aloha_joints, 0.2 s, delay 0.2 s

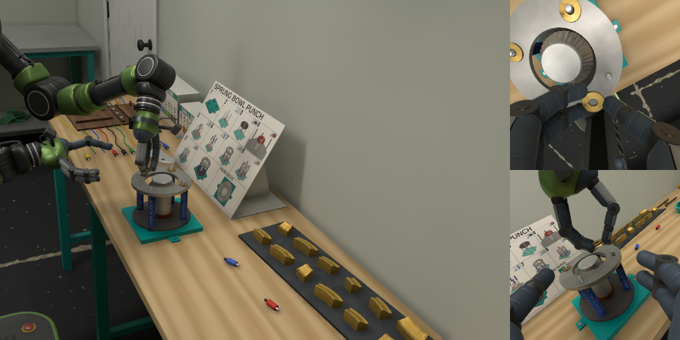R joints -59 -51 134 -106 -55 -149, 343 -225 186, 85 -53 -7, -52 -79 -33, 86, tips 0 -52 146, 12 51 146, -12 51 147. L joints -49 45 74 40 -105 117, 442 -293 182, 0 2 -100, -60 -80 -2, 15, tips 0 17 145, 12 -16 146, -12 -15 146. Torso joints 638. Base. Camera 64 -1441 783, 46 77 -44, 87 -48 9
[-0.852, 0.777, 1.285, 0.691, -1.826, 2.050, 0.12, 0.000, 0.017, 0.145, 0.012, -0.016, 0.146, -0.012, -0.015, 0.146, -1.030, -0.883, 2.347, -1.844, -0.960, -2.595, 0.68, 0.000, -0.052, 0.146, 0.012, 0.051, 0.146, -0.012, 0.051, 0.147, 0.638, 0.000, 0.000, 0.000]

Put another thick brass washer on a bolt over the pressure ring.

[-0.875, 0.811, 1.197, 0.696, -1.793, 1.990, 0.00, 0.000, 0.011, 0.142, 0.012, -0.011, 0.144, -0.012, -0.010, 0.144, -1.031, -0.882, 2.347, -1.844, -0.961, -2.596, 0.68, 0.000, -0.052, 0.146, 0.012, 0.051, 0.146, -0.012, 0.051, 0.146, 0.638, 0.000, 0.000, 0.000]
